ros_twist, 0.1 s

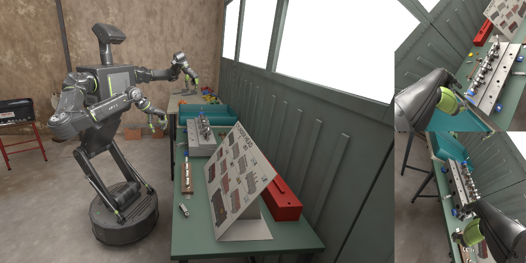R 440 -103 1001, 18 -4 -98, 28 96 1, 36, tips 15 21 124, 24 72 126, 6 72 125, -10 40 66, -21 39 59. L 411 326 1133, 1 0 -100, -100 1 -1, 20, tips 15 -22 124, 15 -71 126, 7 -43 74, -10 -40 66, -21 -39 59. Base. Camera 1010 -859 1403, -38 83 -40, 90 43 3

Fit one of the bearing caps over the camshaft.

right_twist: {linear: {x: 0.015, y: 0.111, z: -0.077}, angular: {x: -0.01, y: -0.13, z: 0.65}}
right_gripper: {position: 0.036}
right_thumb: {thumb_x: 0.000, thumb_y: 0.000, thumb_z: 0.000}
right_index: {index_x: 0.000, index_y: 0.000, index_z: 0.000}
right_middle: {middle_x: 0.000, middle_y: 0.000, middle_z: 0.000}
right_ring: {ring_x: 0.000, ring_y: 0.000, ring_z: 0.000}
right_little: {little_x: 0.000, little_y: 0.000, little_z: 0.000}
left_twist: {linear: {x: 0.006, y: 0.002, z: 0.004}, angular: {x: 0.00, y: 0.00, z: 0.00}}
left_gripper: {position: 0.020}
left_thumb: {thumb_x: 0.000, thumb_y: 0.000, thumb_z: 0.000}
left_index: {index_x: 0.000, index_y: 0.000, index_z: 0.000}
left_middle: {middle_x: 0.000, middle_y: 0.000, middle_z: 0.000}
left_ring: {ring_x: 0.000, ring_y: 0.000, ring_z: 0.000}
left_little: {little_x: 0.000, little_y: 0.000, little_z: 0.000}
cmd_vel: {linear: {x: 0.000, y: 0.000}, angular: {z: 0.00}}
